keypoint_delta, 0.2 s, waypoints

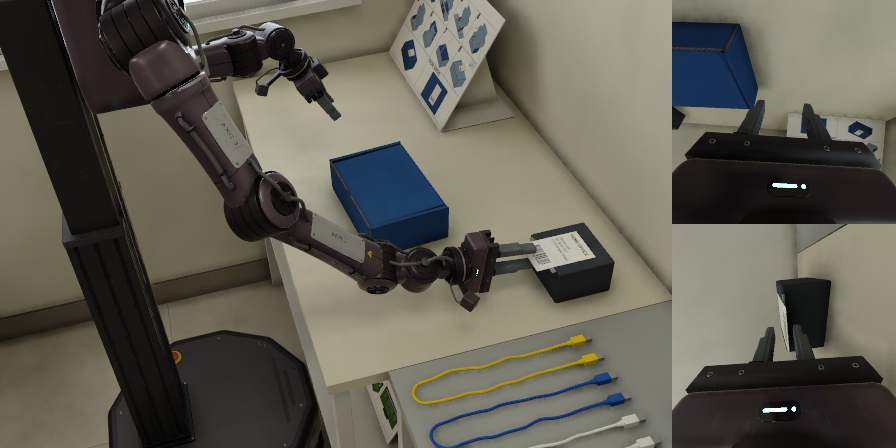R 269 1018 1086, 96 14 24, -13 99 -3, 26. L -85 944 1522, 48 87 12, -25 0 97, 54. Base. Camera 1099, -5 64 76, 100 8 0

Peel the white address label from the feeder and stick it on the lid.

R501500500497526498504475500 L500500500 B500500500
